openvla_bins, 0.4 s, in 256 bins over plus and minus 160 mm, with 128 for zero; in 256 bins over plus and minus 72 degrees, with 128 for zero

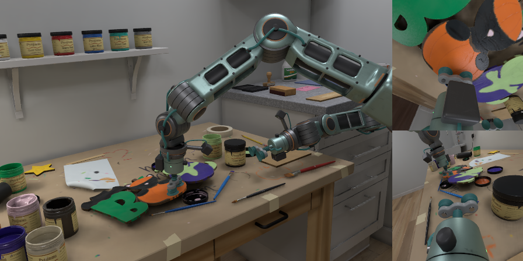R 178 71 1073, -91 33 -26, -35 -25 91, 40. L -58 161 952, 0 94 35, 24 -33 91, 0. Camera 443, -5 -96 -27

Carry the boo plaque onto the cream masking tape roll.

118 147 128 128 128 128 255 165 116 140 129 137 127 0
